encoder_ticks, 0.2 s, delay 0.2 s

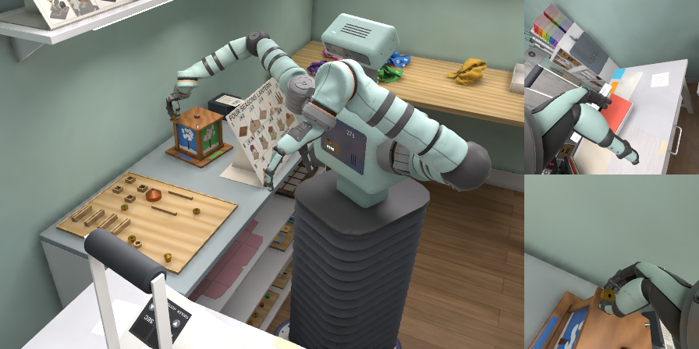R joints 85 118 -115 88 -126 59 -111, 280 -740 171, 0 1 -100, 14 -99 -1, 17, tips 12 25 105, 20 54 105, 6 55 105. L joints 114 80 -65 97 131 -113 81, 470 260 512, 0 0 -100, -100 0 0, 81, tips 13 10 103, 18 -89 104, 3 -90 105. Torso joints 309. Base. Camera 952 886 1036, -46 -69 -55, -83 55 0
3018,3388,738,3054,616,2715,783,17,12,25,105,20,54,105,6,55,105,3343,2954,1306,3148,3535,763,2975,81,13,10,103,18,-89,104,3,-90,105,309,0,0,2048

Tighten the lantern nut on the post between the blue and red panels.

2977,3219,785,2867,613,3121,1013,2,13,40,100,19,49,103,5,47,102,3345,2955,1307,3150,3537,762,2976,81,13,10,103,18,-89,104,3,-90,105,309,0,0,2048
